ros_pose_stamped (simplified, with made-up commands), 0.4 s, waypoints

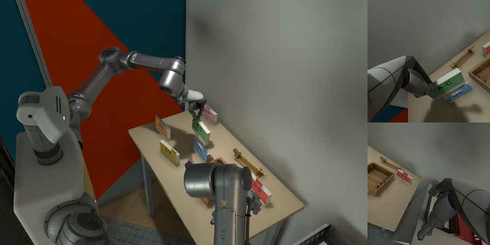R 491 -288 289, 0 0 -100, 100 0 0, 104, tips 9 -10 133, 25 112 135, 7 113 135, -11 113 131. L 626 223 226, 7 3 -100, -100 -6 -7, 0, tips 17 -44 134, 18 -56 135, 7 -49 68, -11 -46 60. Base. Camera 176 -664 995, 31 71 -63, 92 -39 1
right_pose: {position: {x: 0.4914, y: -0.2881, z: 0.2892}, orientation: {x: -0.707, y: -0.707, z: 0.001, w: 0.001}}
right_gripper: {position: 0.1037}
right_thumb: {thumb_x: 0.0088, thumb_y: -0.0099, thumb_z: 0.1331}
right_index: {index_x: 0.0249, index_y: 0.1122, index_z: 0.1349}
right_middle: {middle_x: 0.0065, middle_y: 0.1127, middle_z: 0.1353}
right_ring: {ring_x: -0.0114, ring_y: 0.1131, ring_z: 0.1314}
left_pose: {position: {x: 0.6261, y: 0.2225, z: 0.2260}, orientation: {x: -0.727, y: 0.685, z: -0.015, w: 0.032}}
left_gripper: {position: 0.0000}
left_thumb: {thumb_x: 0.0175, thumb_y: -0.0438, thumb_z: 0.1336}
left_index: {index_x: 0.0179, index_y: -0.0561, index_z: 0.1353}
left_middle: {middle_x: 0.0067, middle_y: -0.0487, middle_z: 0.0678}
left_ring: {ring_x: -0.0112, ring_y: -0.0465, ring_z: 0.0603}
base: {forward: 0.0000, left: 0.0000, turn_left: 0.000}

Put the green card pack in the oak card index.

right_pose: {position: {x: 0.4913, y: -0.2888, z: 0.2891}, orientation: {x: -0.707, y: -0.707, z: 0.001, w: 0.001}}
left_pose: {position: {x: 0.5581, y: 0.0723, z: 0.2199}, orientation: {x: -0.748, y: 0.662, z: -0.020, w: 0.050}}
left_thumb: {thumb_x: 0.0204, thumb_y: -0.0747, thumb_z: 0.1182}
left_index: {index_x: 0.0247, index_y: -0.0248, index_z: 0.1177}
left_middle: {middle_x: 0.0066, middle_y: -0.0481, middle_z: 0.0681}
left_ring: {ring_x: -0.0112, ring_y: -0.0459, ring_z: 0.0605}
base: {forward: 0.0000, left: -0.0001, turn_left: 0.000}
